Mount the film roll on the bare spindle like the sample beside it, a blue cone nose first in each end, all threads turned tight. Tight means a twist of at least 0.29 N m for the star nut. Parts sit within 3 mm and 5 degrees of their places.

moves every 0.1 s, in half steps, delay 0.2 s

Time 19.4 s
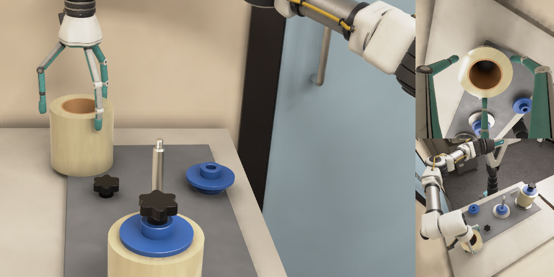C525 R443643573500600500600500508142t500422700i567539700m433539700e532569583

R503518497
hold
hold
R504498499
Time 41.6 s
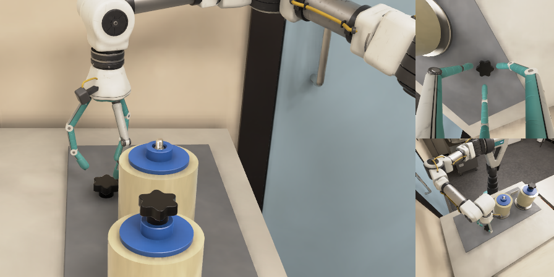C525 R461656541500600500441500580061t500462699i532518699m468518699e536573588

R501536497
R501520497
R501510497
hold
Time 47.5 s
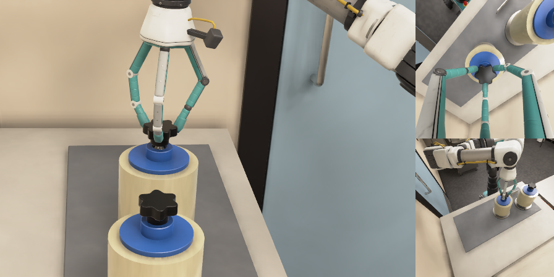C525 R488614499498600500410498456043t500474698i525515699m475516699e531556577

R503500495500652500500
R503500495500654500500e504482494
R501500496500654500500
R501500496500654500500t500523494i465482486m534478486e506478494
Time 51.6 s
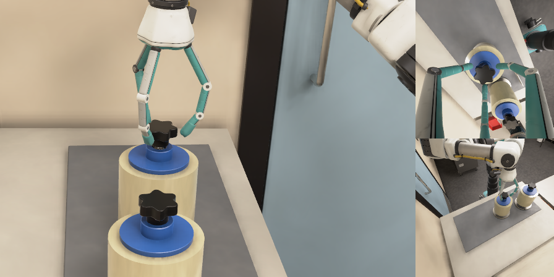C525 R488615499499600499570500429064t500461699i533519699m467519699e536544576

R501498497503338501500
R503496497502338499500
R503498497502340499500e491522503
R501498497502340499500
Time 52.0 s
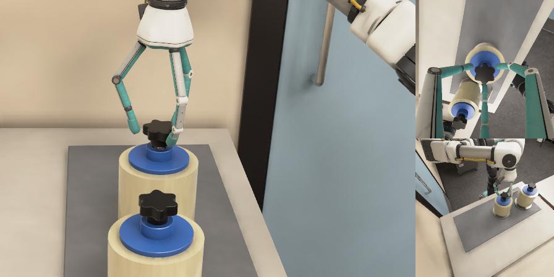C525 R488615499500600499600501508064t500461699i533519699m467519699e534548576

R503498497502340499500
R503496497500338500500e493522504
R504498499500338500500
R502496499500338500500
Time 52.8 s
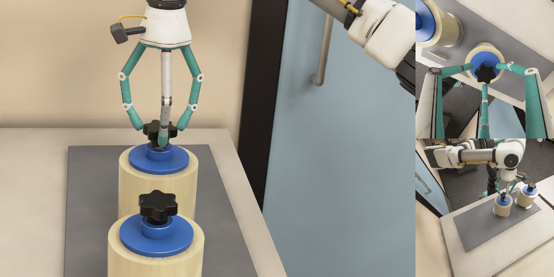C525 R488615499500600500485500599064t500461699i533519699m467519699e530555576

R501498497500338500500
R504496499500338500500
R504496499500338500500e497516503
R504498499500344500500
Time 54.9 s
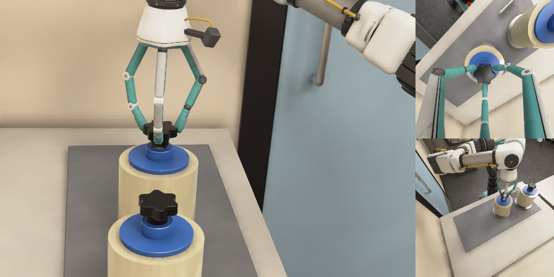C525 R488615499500600500412500452048t500470699i526515699m474516700e528561576

R503496497501614502500t500516495i477489493m523486493
R503496497500638500500t500527491i464481486m536479487e508488504
R503496497500650500500t500529490i461480484m538478484
R503496497500656500500m538477484
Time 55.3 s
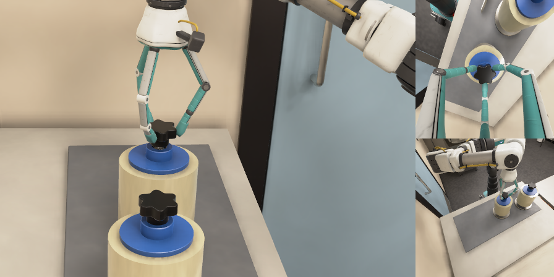C525 R488615499500600500401500488045t500472699i525514699m474515699e529560576

R501496497500656500500e509484503
R502496499500656500500
R504496499500658500500t500527491i461480484
R504496499500658500500e509484503
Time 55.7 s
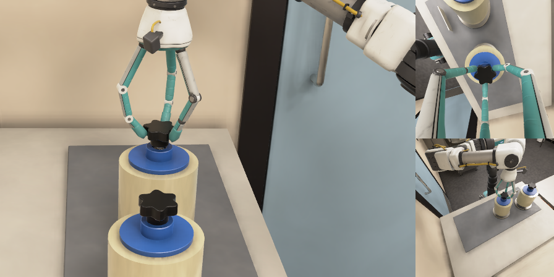C525 R488615499500600500430500572043t500473698i525514699m475515699e529557576

R504496499500658500500
R504496499500658500500
R504496499500658500500e509484501
R504496499500658500500
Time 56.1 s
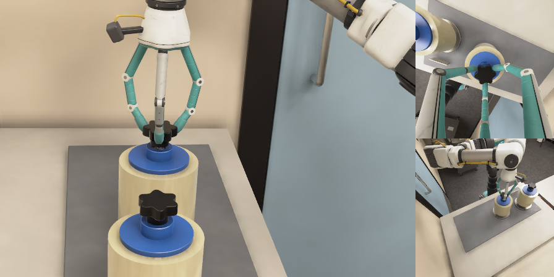C525 R488615499500600500508500600043t500473698i525514699m476515699e531554576

R506496498500656500500e511482503
R506496498500656500500
R506498498500658500500i460482484e513478502
R506496498500658500500
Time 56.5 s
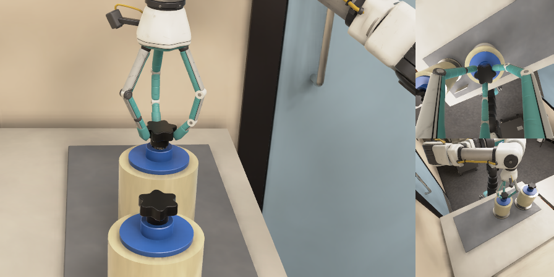C525 R488615499500600500574500567043t500473698i525513699m476515699e532551576

R506496498500658500500
R505498496501656502500
R505498496501656502500e509480497
R505498496500658500500
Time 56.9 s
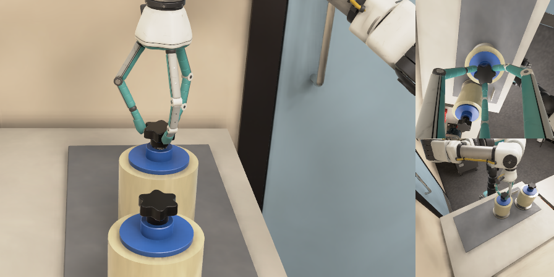C525 R488615499500600500598500478043t500473698i525514699m475515699e533548575

R505498496500658500500e514474498
R505498496500644500500
R504498494500622500500
R504498494501590502500
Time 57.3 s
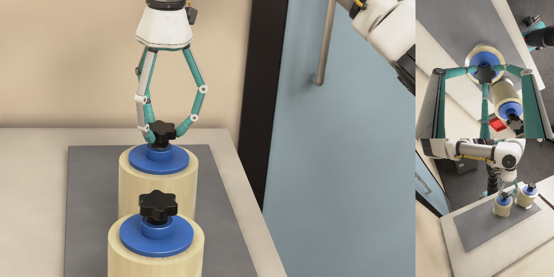C525 R488615499500600500548500412043t500473698i524514699m475515699e535544575

R503498495500560500500
R503496495500534500500
hold
hold
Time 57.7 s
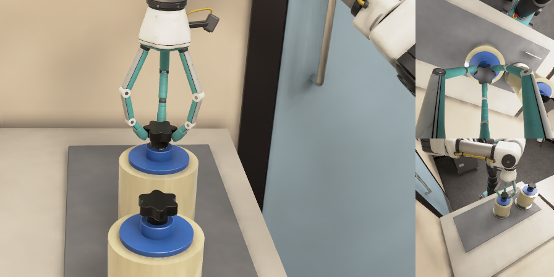C525 R488615499500600500501500400043t500472698i524514699m475514699e536541574

hold
hold
R503498495500496500500t500521494i470487489m530484489
R503498495500492500500t500507498i489495497m510494497
R503498495500484500500t500499500i501500500m499500500
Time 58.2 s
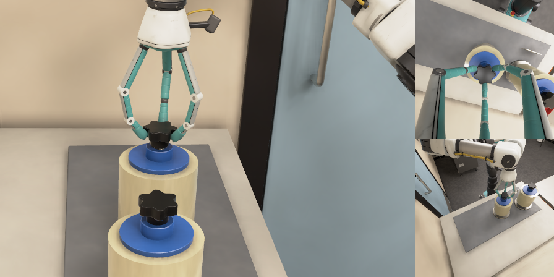C525 R488615499500600500496500400043t500472698i524514699m475514699e536541574

R503498497501474502500t500499500i501501500m499501500
R503498497501452502500t500499500i502501500m499502500
R503498497500430500500t500499500i502501500m499502500e498512507
R503496497500396500500t500495500i506503500m496503500
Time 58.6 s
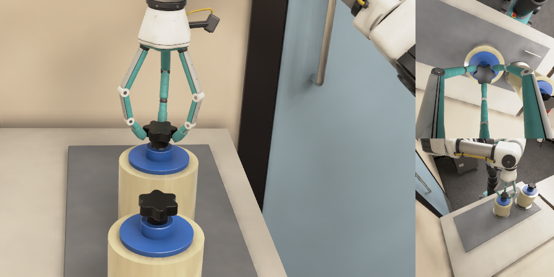C525 R488615499500600500500500400047t500470698i525514699m473514699e536541574

R502496499500370500500t500493500i506504500m495503500
R502498499500350500500t500492501
R502498499500342500500t500497501i502502501e490528509
R502498499500338500500
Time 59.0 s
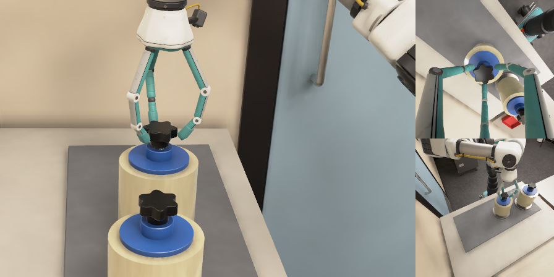C525 R488615499500600500548500412058t500464699i531518699m469518699e535543574

R503496497501338502500t500502500i501500500
R504498499501338502500m499501501e492526507
R504498499501338502500
R502498499500338500500
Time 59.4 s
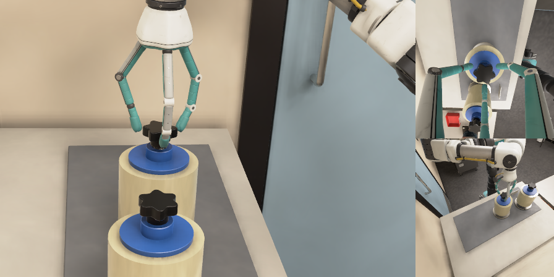C525 R488615499500600500595499469064t500461699i533520700m467518699e533548575

R501498497500338500500e493522504
R501496497500338500500
R501496497500336500500
R504496499500336500500
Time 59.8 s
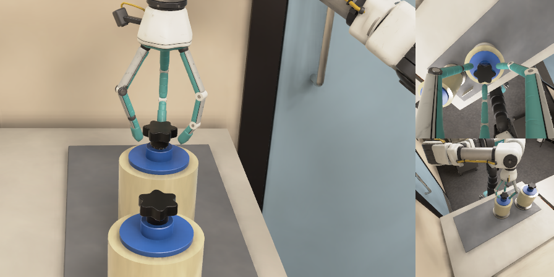C525 R488615499500600500584500554064t500462699i533519699m466519700e532551576

R504498499500336500500e492522503
R504498499500338500500
R503498497500338500500
R503498497500338500500e496520506
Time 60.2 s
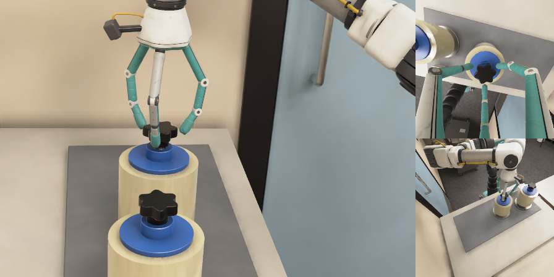C525 R488615499500600500512500599064t500462699i533519699m466519700e531555576

R501498497500338500500
R502498499500338500500
R504496499500336500500e497516503
R502498499500336500500
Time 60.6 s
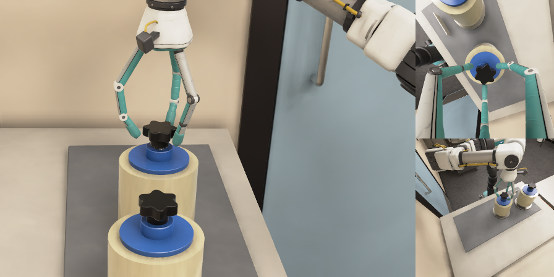C525 R488615499500600500424500564064t500462699i533519699m466519700e529557576

R501496497500342500500
R501496497500364500500
R503498497500392500500e499510504
R503498497500432500500
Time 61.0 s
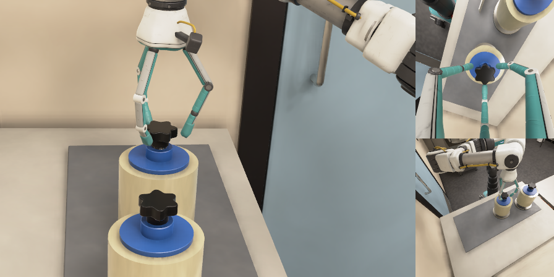C525 R488615499500600500402500482064t500462699i533519699m466519700e528560576

R503498497500464500500
hold
hold
hold
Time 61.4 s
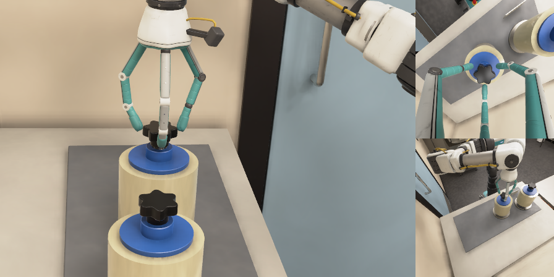C525 R488615499500600500420500440064t500462699i533519699m466519700e528561576

R504496499
Rt500505500i496498500m505497500
R504496499501504502500
R502498499501508502500t500505500i496498500m505497500
R501498497500512500500t500505500i496498500m505497500
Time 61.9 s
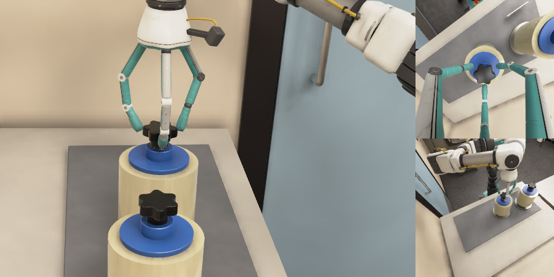C525 R488615499500600500422500437062t500463699i533519699m467519700e528561576

R501498497500516500500t500505500i496498500m505497500
R503498497500522500500t500505500i496498500m505497500
R504498499500536500500t500500499i496497500m500500499
R503498497500556500500t500499500i496497500
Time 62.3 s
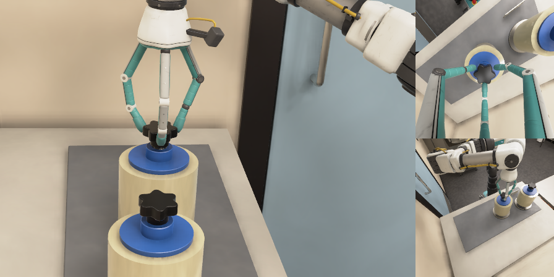C525 R488615499500600500419500441050t500469699i528516699m473516700e528561576

R503498497500584500500t500507498i493496498m509493497
R502498499500614500500t500519496i479489493m524485493e508490506
R502498499500638500500t500530491i465482486m537477486
R504498499500652500500t500531489i462480483m540476483
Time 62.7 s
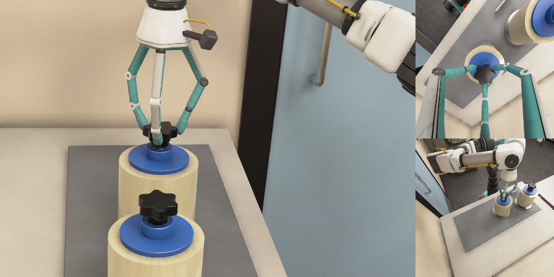C525 R488615499500600500406500465047t500470699i525513700m473516699e528560576

R504498499501658502500t500530490
R504498499501660502500i461480483m538474483e509484503
R502496499500660500500
R502496499500660500500i461481484
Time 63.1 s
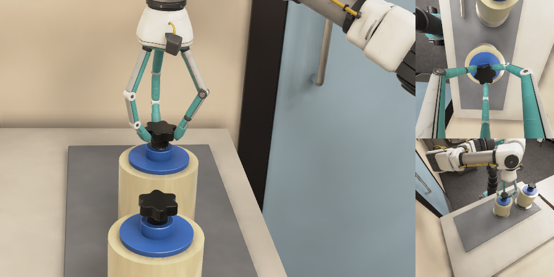C525 R488615499500600500408500540043t500473698i525512699m476517699e529558576

R504498499500660500500e509484503
R504498499500662500500
R504498499500662500500
R504498499500660500500e509484501
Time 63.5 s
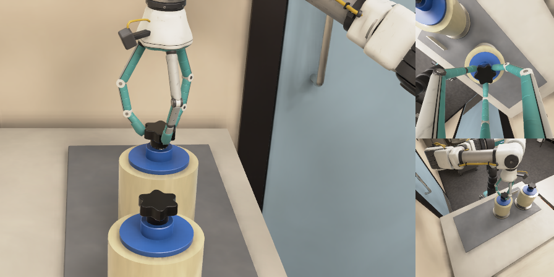C525 R488615499500600500471500596043t500473698i525512699m476517699e530555576

R506498498500660500500
R506498498500660500500i460482483m537474483
R506498498500660500500e511482503
R506498498500660500500
